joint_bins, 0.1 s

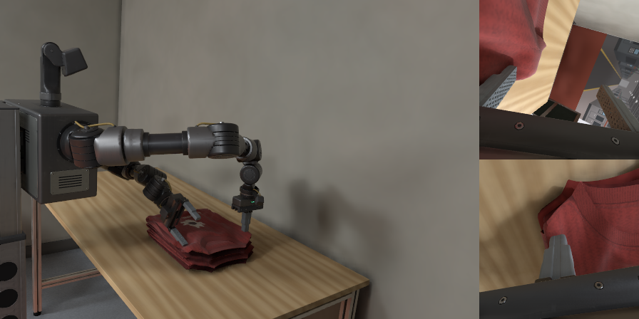R joints 102 42 -118 77 -72 13 41, 583 -414 104, 0 0 -100, -99 10 0, 0. L joints 61 -19 -89 82 -23 -26 -21, 354 -385 135, 7 -90 -43, 4 -42 90, 110. Torso joints 717. Base. Camera -435 -1382 665, 69 69 -22, 72 -68 10

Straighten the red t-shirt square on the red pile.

127 128 128 127 128 128 128 0 128 128 128 128 128 128 128 255 128 128 128 128
